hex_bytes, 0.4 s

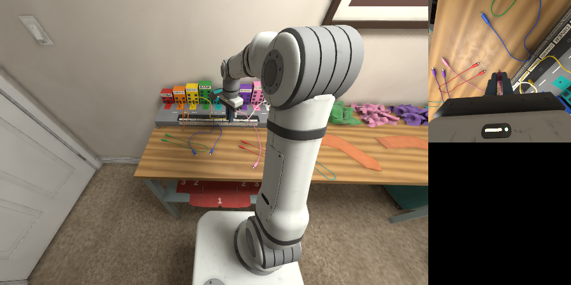R 76 449 539, 5 100 -5, -57 6 82, 10. Base. Camera 578, 0 76 65, 100 0 0

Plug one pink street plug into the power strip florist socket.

7AFBCA6D07B529A910FFF800800800
